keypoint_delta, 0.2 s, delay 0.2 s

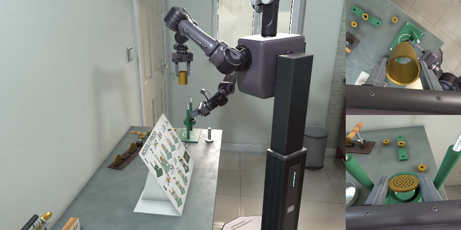R 78 677 1760, -83 53 16, 18 0 98, 54. L 43 434 1799, 0 100 0, 95 0 32, 54. Base. Camera 809, -1 36 93, 100 3 0

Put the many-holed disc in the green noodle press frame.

R501506500497499488500500508 L500500500491499496510500502 B500500500
